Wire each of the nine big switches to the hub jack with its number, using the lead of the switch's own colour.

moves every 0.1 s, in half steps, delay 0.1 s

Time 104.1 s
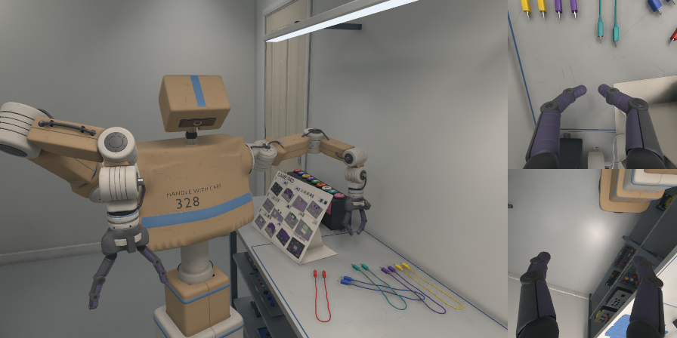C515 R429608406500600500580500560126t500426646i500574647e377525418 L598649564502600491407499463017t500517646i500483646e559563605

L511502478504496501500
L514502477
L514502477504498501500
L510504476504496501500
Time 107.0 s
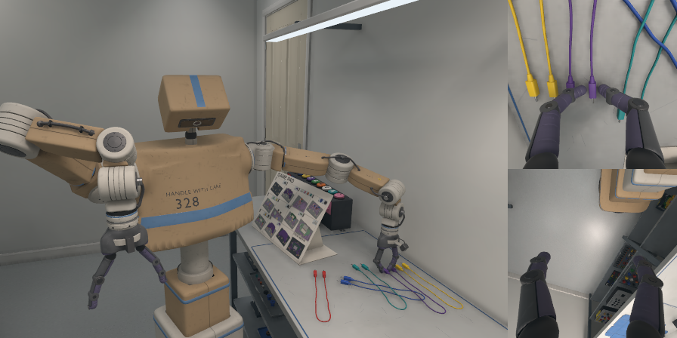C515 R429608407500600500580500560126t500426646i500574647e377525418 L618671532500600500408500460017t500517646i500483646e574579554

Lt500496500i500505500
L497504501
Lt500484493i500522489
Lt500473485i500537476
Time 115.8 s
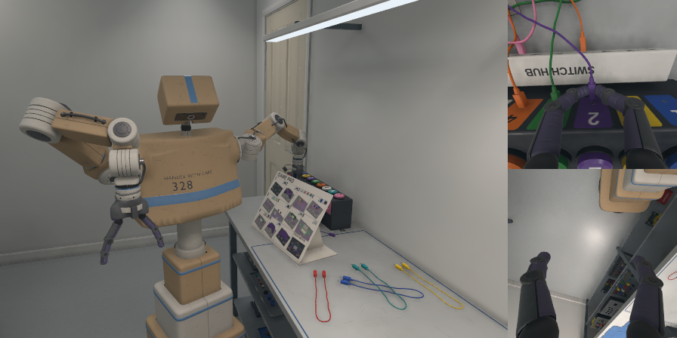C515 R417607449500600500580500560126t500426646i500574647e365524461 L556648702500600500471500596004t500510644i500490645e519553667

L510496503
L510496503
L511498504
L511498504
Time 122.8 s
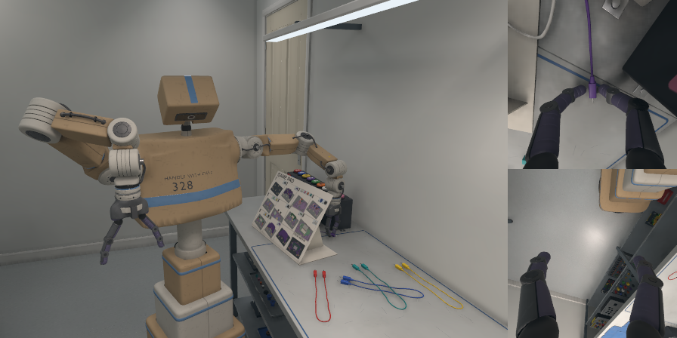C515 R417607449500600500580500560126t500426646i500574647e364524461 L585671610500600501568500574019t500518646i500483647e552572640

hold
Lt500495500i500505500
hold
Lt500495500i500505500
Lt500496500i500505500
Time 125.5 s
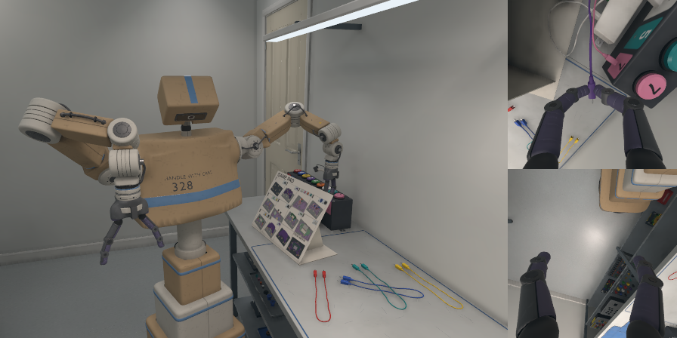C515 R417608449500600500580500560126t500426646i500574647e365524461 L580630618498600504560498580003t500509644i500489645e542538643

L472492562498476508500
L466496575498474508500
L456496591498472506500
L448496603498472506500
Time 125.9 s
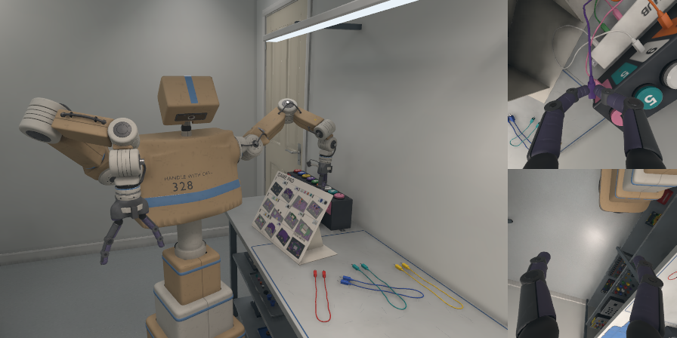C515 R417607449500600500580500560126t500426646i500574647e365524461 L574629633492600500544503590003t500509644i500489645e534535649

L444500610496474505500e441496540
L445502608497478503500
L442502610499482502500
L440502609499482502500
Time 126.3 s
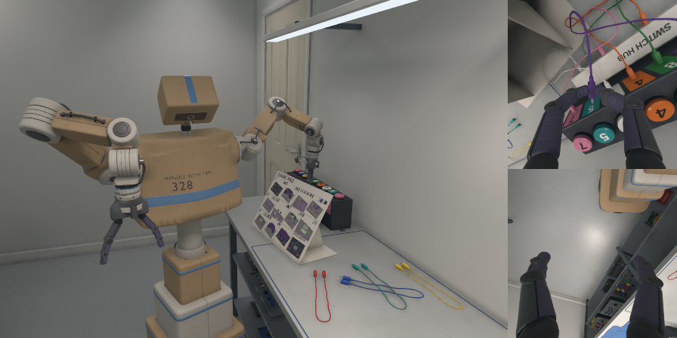C515 R417607449500600500580500560126t500426646i500574647e365524461 L562629656490599496527507596003t500509644i500489645e521534658

L440502609500482500500
L440502611500482500500
L443502608499482502500
L442502610499482502500
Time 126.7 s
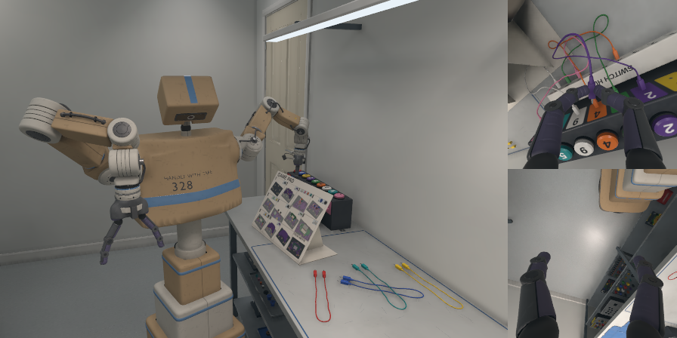C515 R417607449500600500580500560126t500426646i500574647e365524461 L549630680490599493513508599003t500509644i500489645e512534662

L443506606500482500500
L443512606501480498500
L445532596503476497500
L449550580505474497500
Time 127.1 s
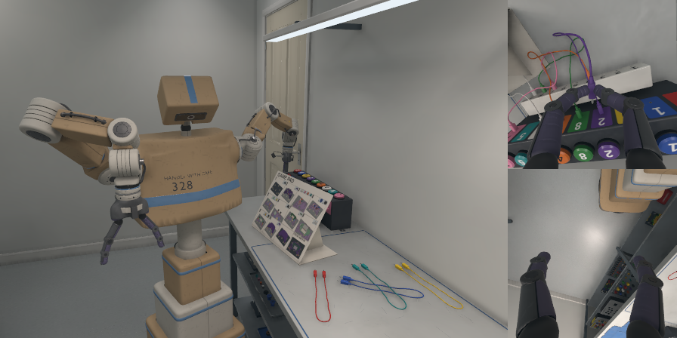C515 R417607449500600500580500560126t500426646i500574647e365524461 L537633703492599490498510600003t500509644i500489645e511540665

L464560554508476496500
L480560523509480497500
L488562505509482497500
L492566498510484495500t500465475i500550455
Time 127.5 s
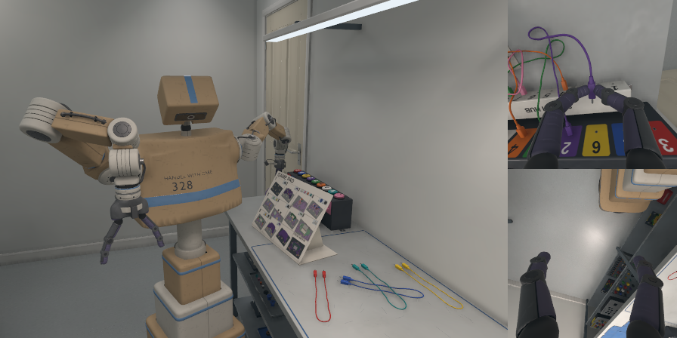C515 R417607449500600500580500560126t500426646i500574647e365525461 L530647713496600494481506598003t500509644i500489645e508552670

L495576496510484495500
L494580498508488496500
L498564499505494497500
L500540500
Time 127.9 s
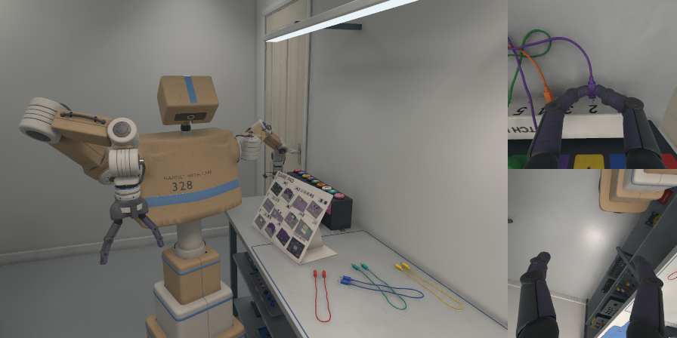C515 R417607449500600500580500560126t500426646i500574647e365524461 L529664713499600499472501596003t500509644i500489645e503562673

L499516497
L499502497
L498496499501500498500
hold
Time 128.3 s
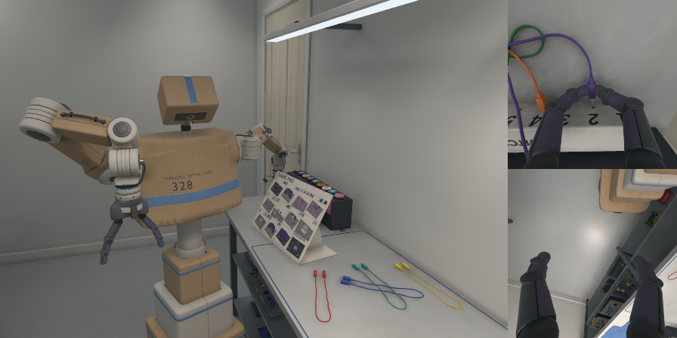C515 R417607449500600500580500560126t500426646i500574647e365524461 L530668713500600500471500596003t500509644i500489645e503566673

hold
L498498499
hold
hold
L498498499
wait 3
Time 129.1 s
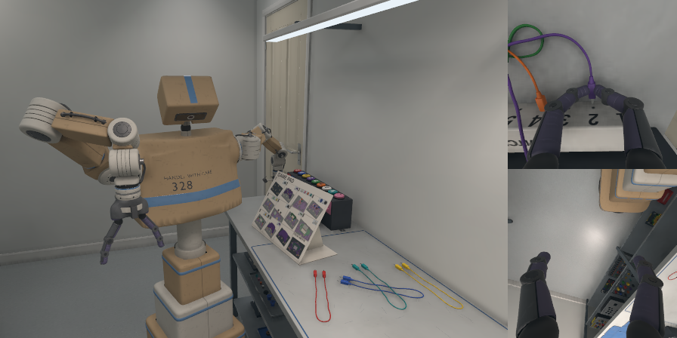C515 R417607449500600500580500560126t500426646i500574647e365524461 L530668713500600500471501596003t500509644i500489645e503566673

L502496501
L506494502
L508496502
L507496504
L508496502
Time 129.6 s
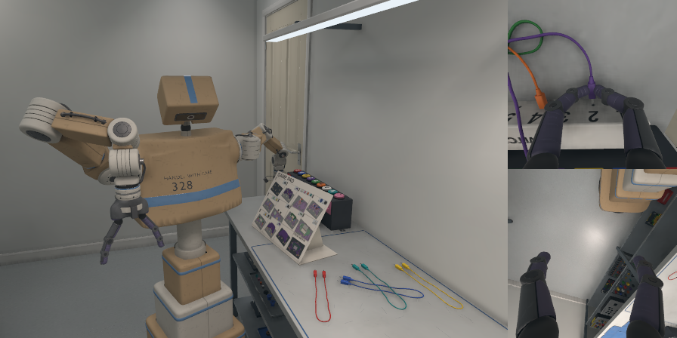C515 R417607449500600500580500560126t500426646i500574647e365524461 L531667713500600500471500596003t500509644i500489645e504567673

L510496503
L508496502
L510496503
L512496502
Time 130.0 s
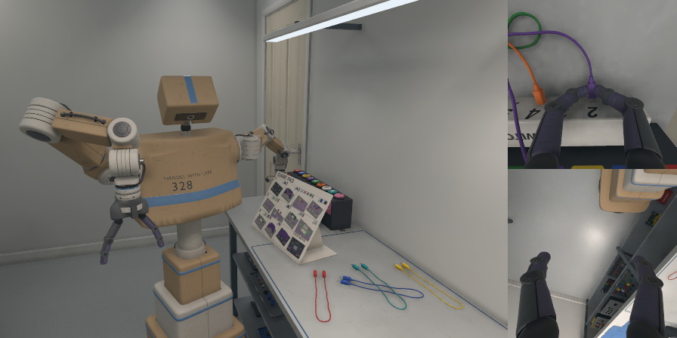C515 R417607449500600500580500560126t500426646i500574647e365524461 L533667714500600500471501596003t500509644i500489645e507568673

L512498502
L513498504
L518498504t500466476i500550454
L520498504
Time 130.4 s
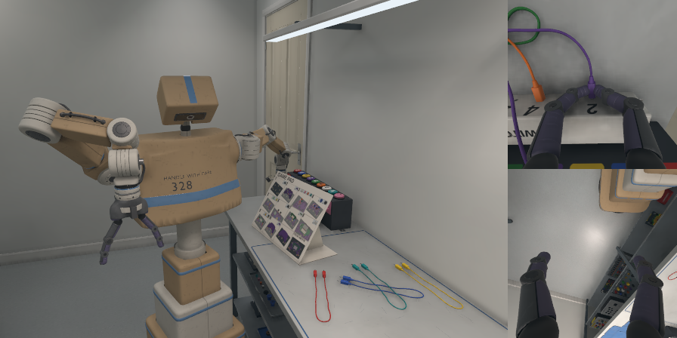C515 R416607449500600500580500560126t500426646i500574647e365524461 L534667715500600499471500596003t500509644i500489645e509569672

L520498504
L522498505
L522498505t500465474i500549456
hold
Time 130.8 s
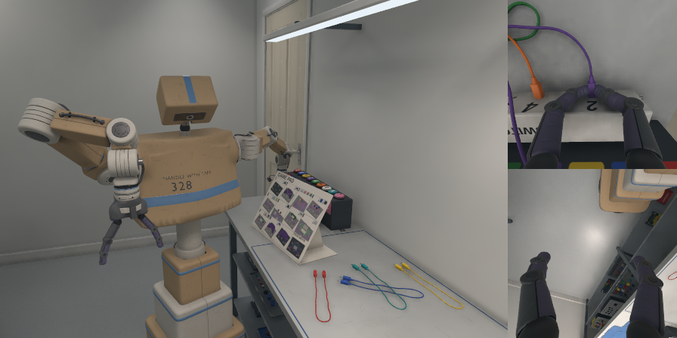C515 R416608449500600500580500560126t500426646i500574647e365524461 L535667715499600499471501596003t500509644i500489646e512570671

hold
L520498504t500477487i500535478
L516496503t500496499i500507498
L509484499501502498500t500502500i500499500
R502498501 L500470494500502500500t500504500i500497500
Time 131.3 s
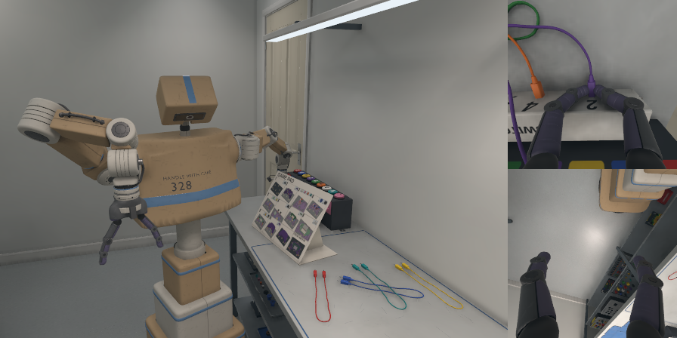C515 R416607449500600500580500560126t500426646i500574647e365524461 L536666715500600500471500596006t500510645i500488646e511570671

L492458493499500504500
L494446494499500504500
L496442492499502504500t500502500i500497500
L499440489501504504500t500503501
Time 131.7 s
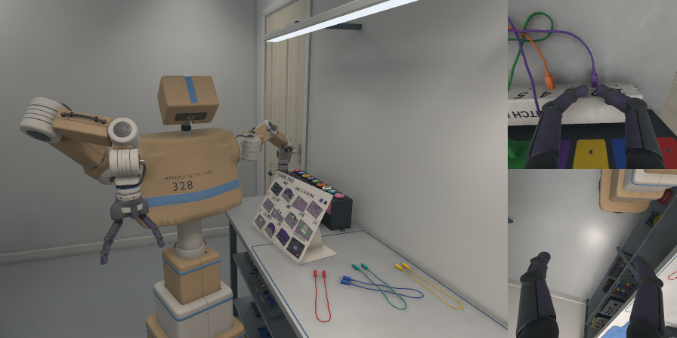C515 R417607449500600500580500560126t500426646i500574647e365524461 L536657714497600499472500596011t500514645i500486646e510562672

L504432480503504505500i500498500
L511426466505506506500t500502501
L525428441511512506500
L536438421515518505500
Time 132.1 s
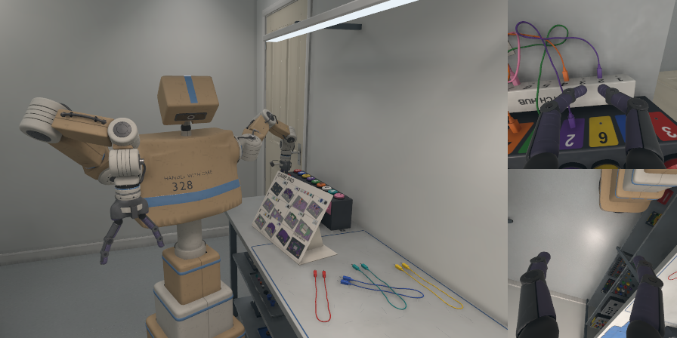C515 R417607449500600500580500560126t500426646i500574647e365524461 L538643708493600503476495597016t500517646i500484646e508549670

L536458421516518501500t500501500e490456486
L531482430515516499500e496478492
L529494436513516498500e504488493
L529496434509518497500
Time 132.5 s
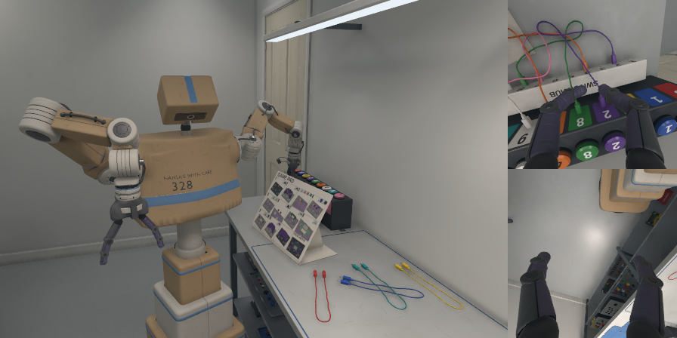C515 R417608449500600500580500560126t500426646i500574647e365524461 L546635692493598517489482598017t500517646i500484646e506538666

L537496417508524494500
L542496402507530492500
L543496396502536488500
L543494398493540487500
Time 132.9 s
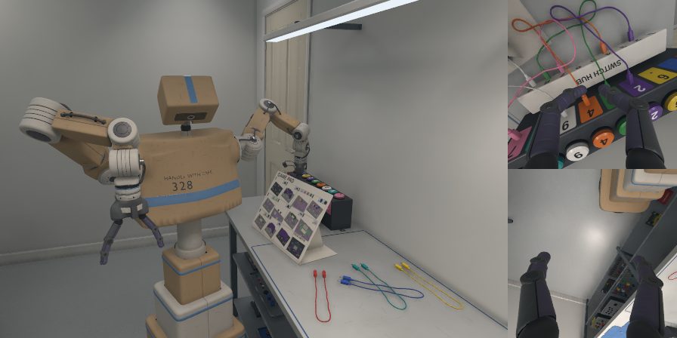C515 R417608449500600500580500560126t500426646i500574647e365524461 L555635673503597525508475597017t500518646i500484646e510536664

L535494410488540490500
L529496423486536491500
L524496436485530493500e502516507
L523496440485530495500
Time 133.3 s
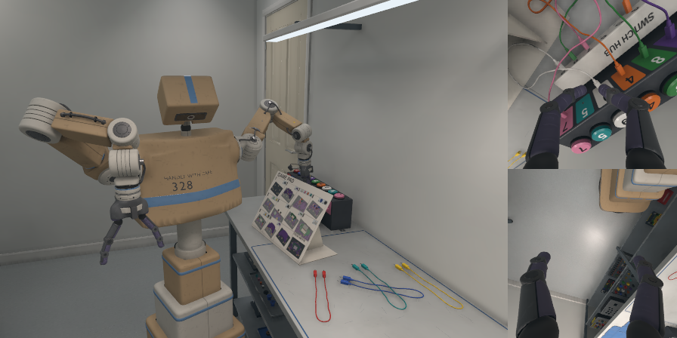C515 R417608449500600500580500560126t500426646i500574647e365524461 L564634653515598515533481592017t500518646i500484646e512536663

L527498429482536496500
L531498415480542496500
L531500407480546496500
L531502409480548496500
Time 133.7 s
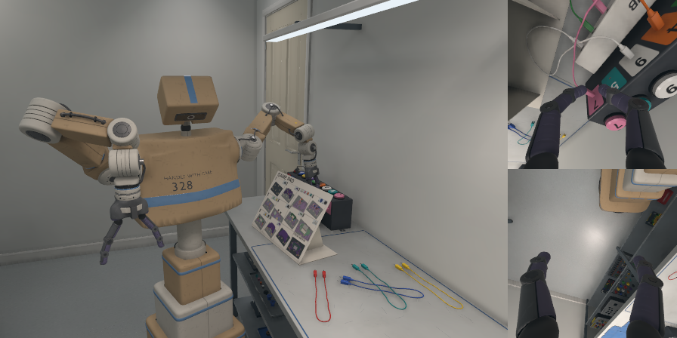C515 R417607449500600500580500560126t500426646i500574647e365524461 L571635636520598497558491581017t500518646i500484646e515540664

L528504410480548496500
L528506412482546496500
L528508412484548499500
L526508410484548499500
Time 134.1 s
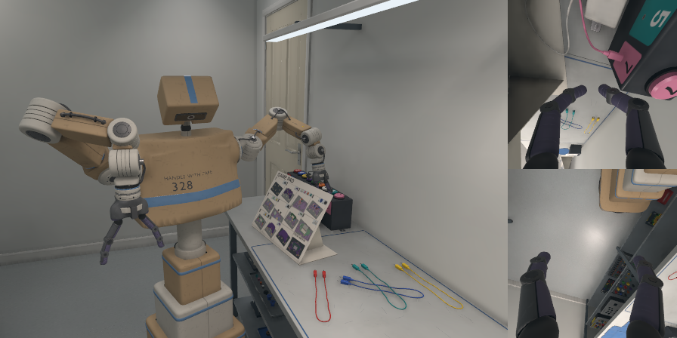C515 R417607449500600500580500560126t500426646i500574647e365524461 L578636615517596477583499555017t500518646i500484646e524545662

L528510404484552499500
L529510400483554501500
L530510398484556503500
L528510404487554502500
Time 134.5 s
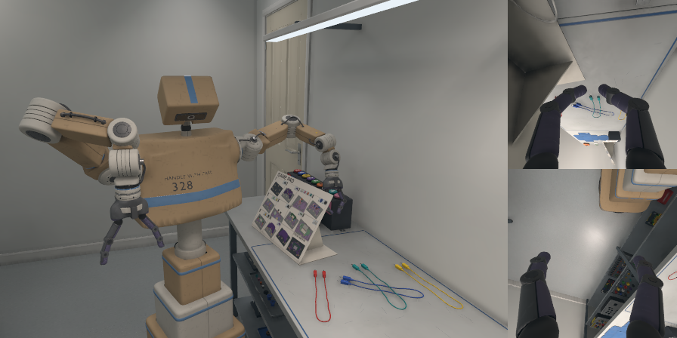C515 R417607449500600500580500560126t500426646i500574647e365524461 L585639593502592461598505517017t500518646i500484646e539554654

L519508428491542501500
L511504451494530500500
L507502464496524499500
L506502468498524499500
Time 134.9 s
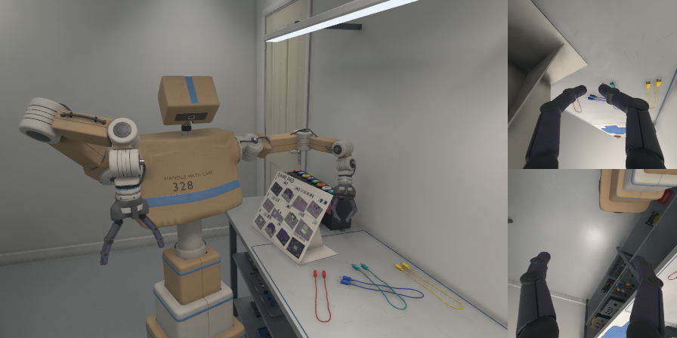C515 R417608449500600500580500560126t500426646i500574647e364524461 L589641579488589456599507487017t500518646i500484646e552568641

L503504465500524500500e531528436
L504504461500526500500e528500431
L509502452499536496500e534480412
L512502447500544494500e530474386
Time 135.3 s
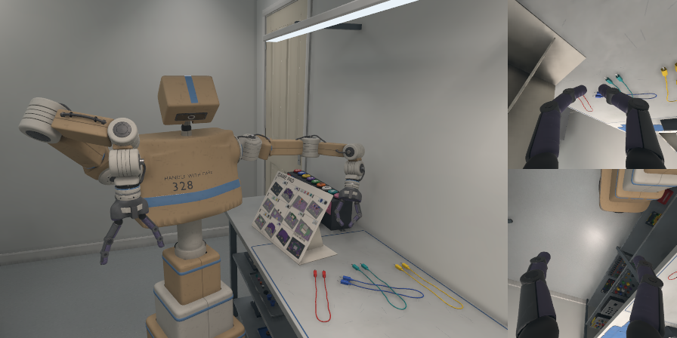C515 R417607449500600500580500560126t500426646i500574647e364524461 L590643570479588458594507467017t500518646i500484646e558573627

L512502447502548492500e523470362
L512502447502554488500e509474346
L513502445502560482500e493478357
L513500454502558480500e485482395
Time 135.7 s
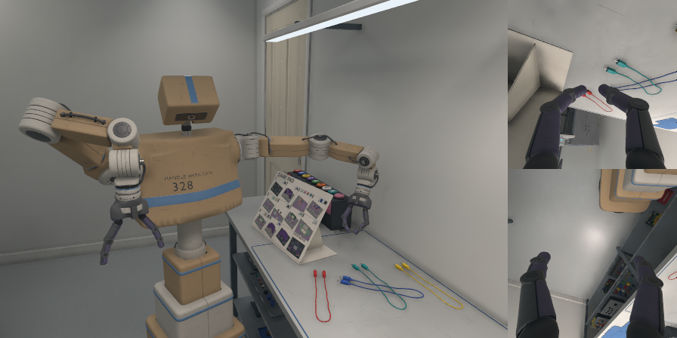C515 R417608449500600500580500560126t500426646i500574647e364524461 L593644558470590469574501433017t500518646i500484646e563568599

L505502466502548482500e487494435
L498508461500552481500e485504441
L494512448498562479500e481506435
L486514433499568477500e477504434
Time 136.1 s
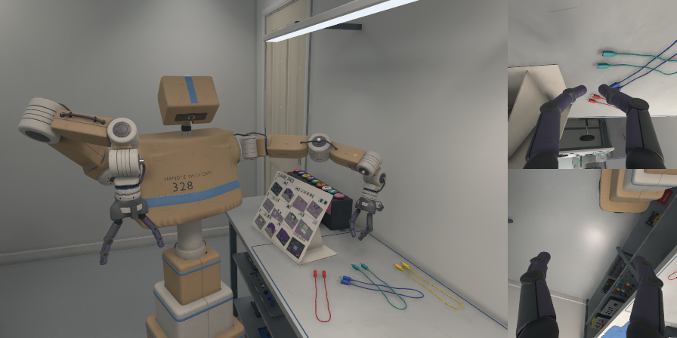C515 R417607449500600500580500560126t500426646i500574647e364524461 L595646548473594481539493408017t500518646i500484646e560565581

L474520423502572475500
L463524419504570474500
L455526417504564474500e466506437
L455524425503552476500e466514443
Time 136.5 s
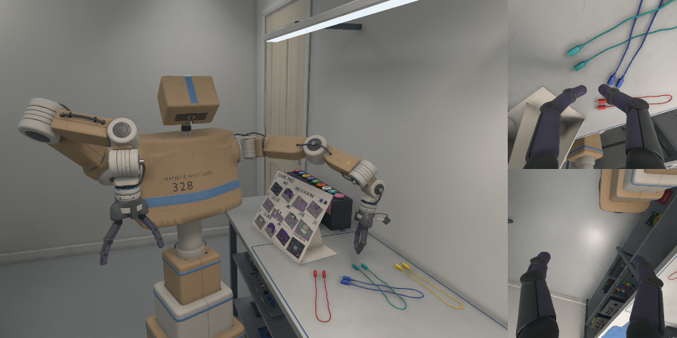C515 R417608449500600500580500560126t500426646i500574647e364524461 L590651531484599495486493401017t500518646i500484646e555565568

L453522435505544478500e467518445
L464516455503530484500e474516464
L477510472501518490500e481512473
L487504489499510496500e490510486
